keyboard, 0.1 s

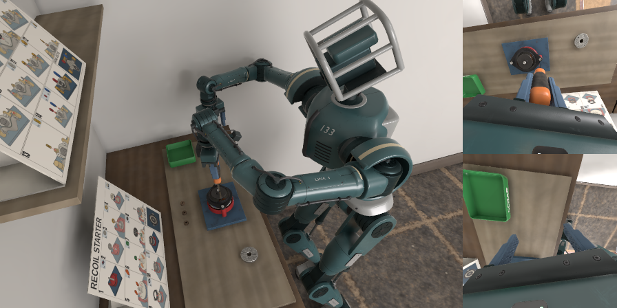R -163 869 1147, -1 100 0, 84 0 55, 92. L -126 771 778, 3 100 1, -10 1 -99, 29. Base. Camera 1030, -6 67 74, 100 10 0

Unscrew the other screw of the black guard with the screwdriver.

L> f5 q2 x28
